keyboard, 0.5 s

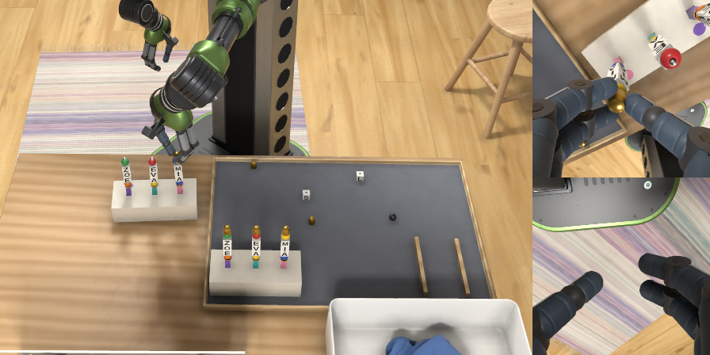R -288 1461 1844, -1 100 0, -62 0 -78, 27, tips 0 -23 145, 12 22 147, -12 22 147. L -161 1116 1114, 0 100 0, -81 0 59, 4, tips 0 11 145, 12 -11 147, -12 -9 146. Base. Camera 2102, 2 73 68, 100 -2 0

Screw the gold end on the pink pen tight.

R> x1 L> r1 s1 q20 z8 thumb 0 9 3 index 0 -11 3 middle 0 -9 2
